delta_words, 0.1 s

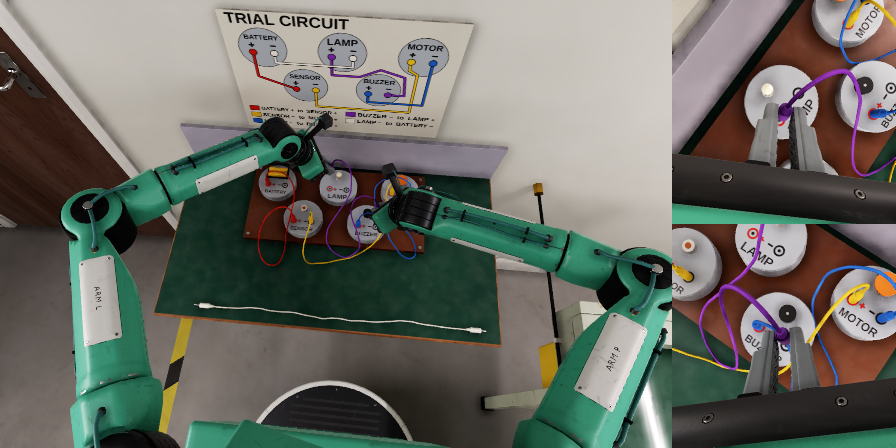R 100 906 459, -29 84 45, 78 -6 62, 11. L -24 904 576, 47 86 21, 37 3 -93, 11. Camera 1047, 0 91 42, 100 1 0

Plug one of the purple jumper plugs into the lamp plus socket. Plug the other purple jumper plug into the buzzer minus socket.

R right 2 down 39 near 4 tipaway 3 cw 3 tipleft 5 close 11 L left 3 down 39 near 2 tipaway 1 ccw 2 tipright 6 close 10
